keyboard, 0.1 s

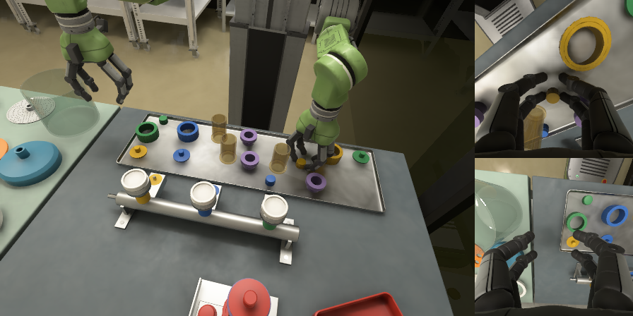R -296 372 511, 0 100 0, 100 0 -9, 60, tips 18 -38 146, 18 38 146, -18 38 147, -18 -38 146. L 201 497 431, 0 100 -1, 71 0 -70, 16, tips 19 14 147, 18 -18 146, -18 -20 146, -18 18 147. Base. Camera 518, 3 76 65, 100 -4 0

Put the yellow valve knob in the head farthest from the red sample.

L> x8 thumb 0 -2 0 index 0 1 0 middle 0 -2 0 ring 0 2 0
